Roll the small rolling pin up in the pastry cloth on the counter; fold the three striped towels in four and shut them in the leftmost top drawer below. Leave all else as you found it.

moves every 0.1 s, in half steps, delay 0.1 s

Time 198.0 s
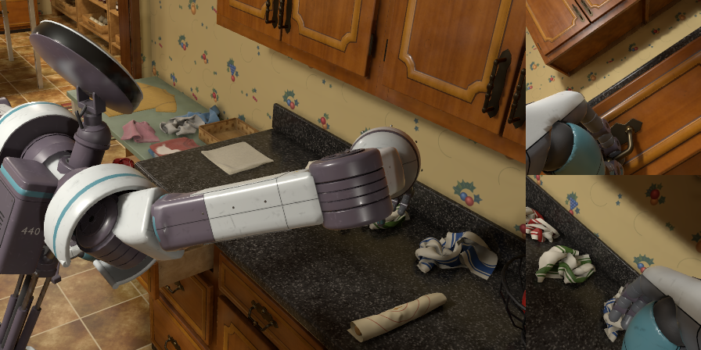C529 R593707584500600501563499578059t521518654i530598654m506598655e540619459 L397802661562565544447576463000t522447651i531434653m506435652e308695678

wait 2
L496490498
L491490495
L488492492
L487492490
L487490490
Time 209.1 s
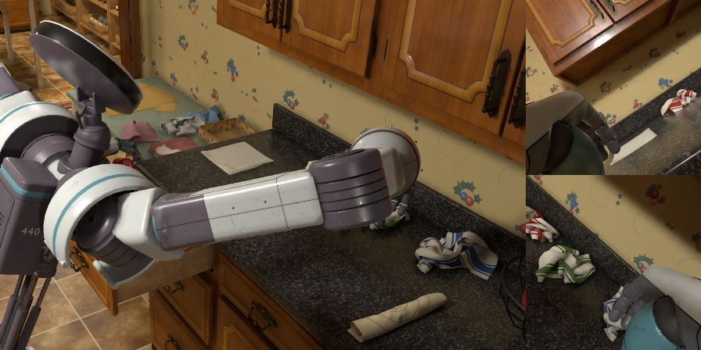C529 R593707584500600501563499578059t521518654i530598654m506598655e540619459 L409742702560571538440571463036t521470653i530414655m506414654e302626667

L523492507
L503500500501500502500
hold
L500502500500500500500
L507502502t500501500i500499500
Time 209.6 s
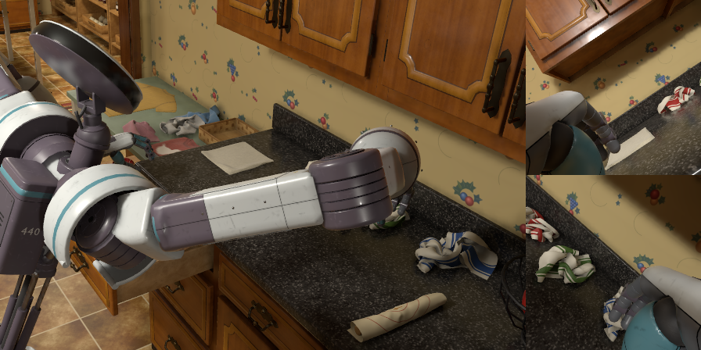C529 R593707584500600501563499578059t521518654i530598654m506598655e540619459 L416740705557574536437567462037t521470653i530414655m506413654e303626667

L541498516497500505500
L578494529492500509500t500502500i500499500m500499500
L596488535490502513500e516530526
L596484533490502513500e524528529
L595482531491502515500e532524533
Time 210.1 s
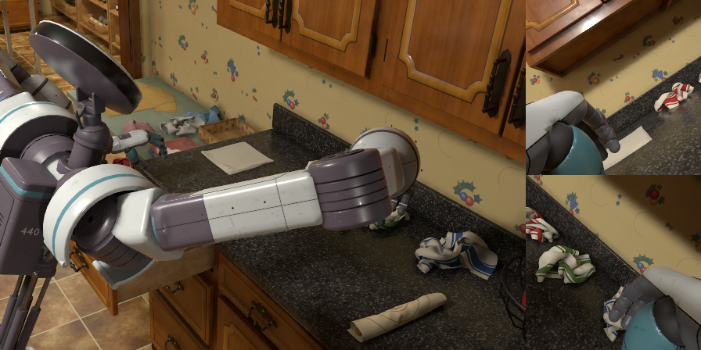C529 R593707584500600501563499578059t521518654i530598654m506598655e540619459 L429739709553578532433562459039t521472653i530412655m506413654e304631670

L591482526491502515500e533528535
L582484521493502513500
L574486517494502512500e545510533
L568490517494502512500e546506532
L565490514494502512500e551504531
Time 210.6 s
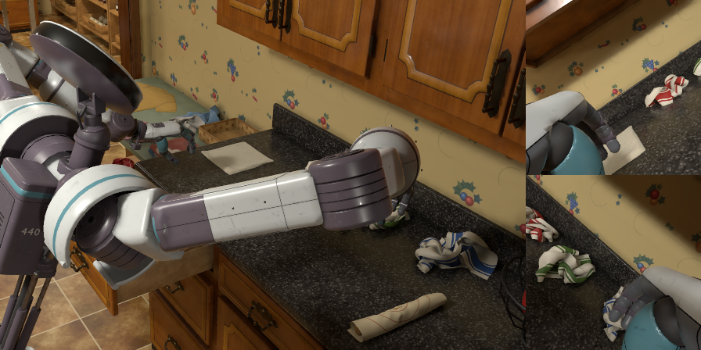C529 R593707584500600501563499578059t521518654i530598654m506598655e540619459 L448736715544586525426551456040t521472653i530412655m506412654e314636679

L563490514493502511500e560492529
L564490512493502511500e571474527
L571490512494502512500e585464526
L577488509494502512500
L583490507493502513500
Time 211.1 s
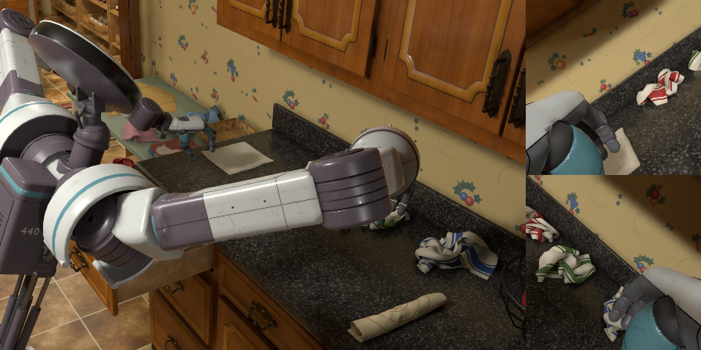C529 R593707584500600501563499578059t521518654i530598654m506598655e540619459 L466733719534592519420539455040t521472653i530412655m506412654e331632687

L587488509491502515500
L588490506491502515500
L585492503493502513500
L582492503493502513500
L578492504493500513500
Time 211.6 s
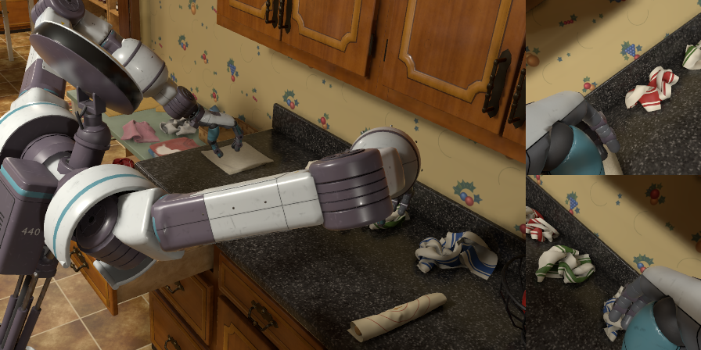C529 R593707584500600501563499578059t521518654i530598654m506598655e540619459 L488731721522597512415524454040t521472653i530412655m506412654e367613687

L564494502496500511500
L551496500496500508500
L541496500498502507500e569484477
L538496502498502507500e547496488
L531500500497500505500e526508500
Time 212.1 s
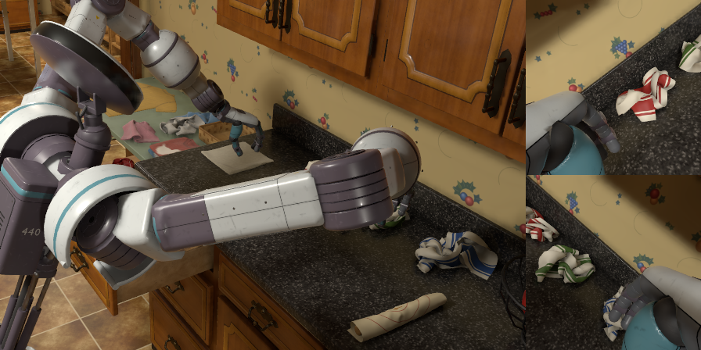C529 R593707584500600501563499578059t521518654i530598654m506598655e540619459 L502730721513599507413515454040t521472653i530412655m506412654e395603679

L527500501498500504500e511514507
L527496501498500504500e505516509
L524498498498500504500e506518511
L532498498497500505500e512520511
L544498497497502505500e509536521
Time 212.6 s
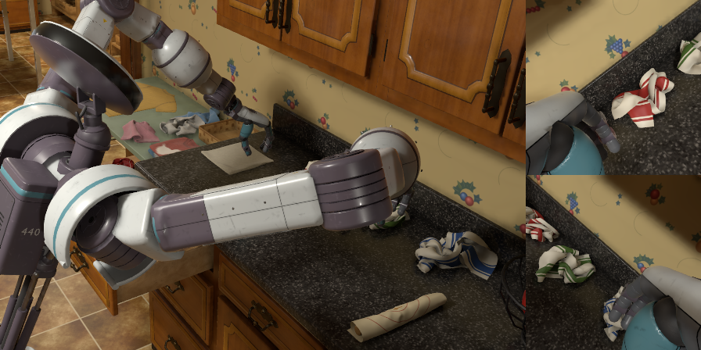C529 R593707584500600501563499578059t521518654i530598654m506598655e540619459 L510730721508600504412509454040t521472653i530412655m506412654e400606679

L554500500496502508500e504558533
L555502501495502509500e505566535
L550498501495500507500e511556527
L529498497497500503500
L509498498
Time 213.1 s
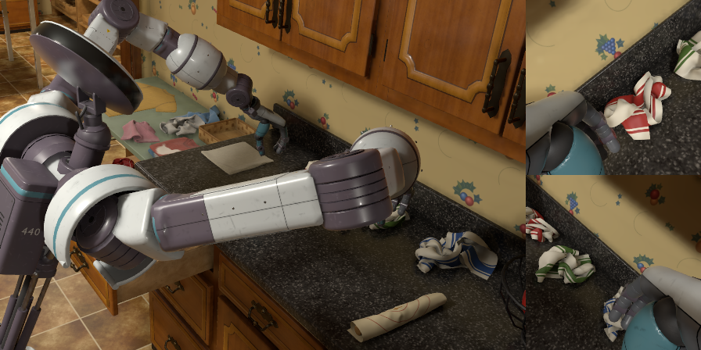C529 R593707584500600501563499578059t521518654i530598654m506598655e540619459 L523730720500600500411500455040t521472653i530412655m506412654e403619686

hold
L499500498500500500500
L500500500
hold
E496496
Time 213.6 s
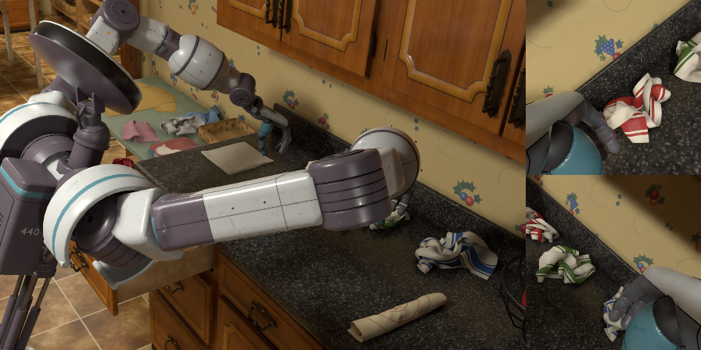C529 R593707584500600501563499578059t521518654i530598654m506598655e540619459 L524729720500600500411500455040t521472653i530412655m506412654e403620687

E479479
E456456
E441441
E447446
hold
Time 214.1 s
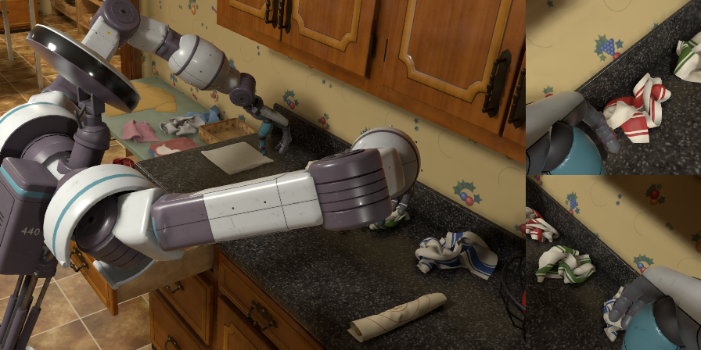C529 R593707584500600501563499578059t521518654i530598654m506598655e540619459 L524729720500600500411500455040t521472653i530412655m506412654e403620687

hold
hold
hold
hold
hold
hold
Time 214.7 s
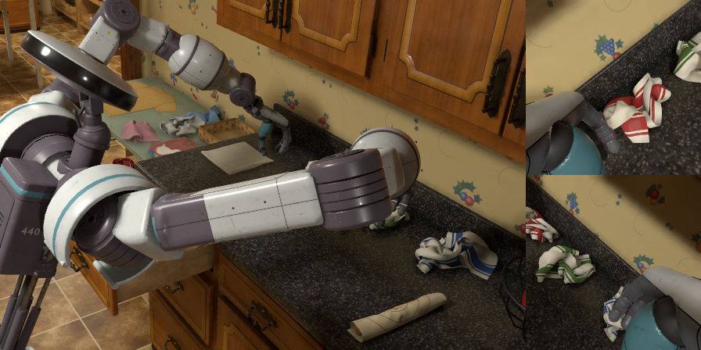C529 R593707584500600501563499578059t521518654i530598654m506598655e540619459 L524729720500600500411500455040t521472653i530412655m506412654e403620687

L522504501501498498500t501499500e514510501
L543508499502494497500i500501500m500501500e528524503
L558516498502492497500t501497500i500502500e534542508
L560520500504492495500t500499500i500501500e537550510
L560524502504490495500t500498500i500502500e537556510
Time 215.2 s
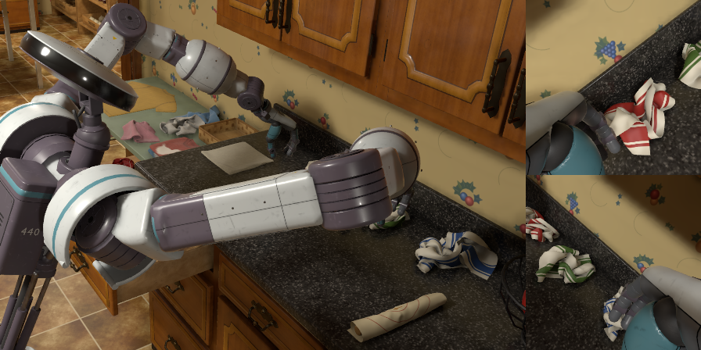C529 R593707584500600501563499578059t521518654i530598654m506598655e540619459 L533731720502600501413502451037t522470653i530414655m506413654e407625688

L560528502505490494500t500492499i500505499m500502500e537562510
L554538500505488494500t500499500i500501500e534568511
Re500500500 L550542500506488492500t500496500i500503500e527570510
L542544501503490492500t500502501i500499501e524572511
L535546503503490492500t500498500i500502500e520564507
